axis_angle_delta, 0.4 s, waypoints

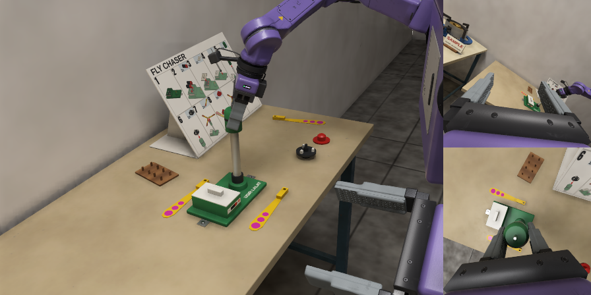R 545 -59 206, 34 9 -94, 27 -96 0, 45. L 251 484 349, 97 -22 -7, -17 -89 43, 94. Base. Camera 220 872 670, 32 -82 -48, -94 -32 -8

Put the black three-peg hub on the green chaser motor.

right position: 0.0 0.0 0.0; rotation: 0.22 -0.97 0.02 0.2; gripper: 6.0
left position: 0.0 0.0 0.0
base: 0.0 0.0 0.0
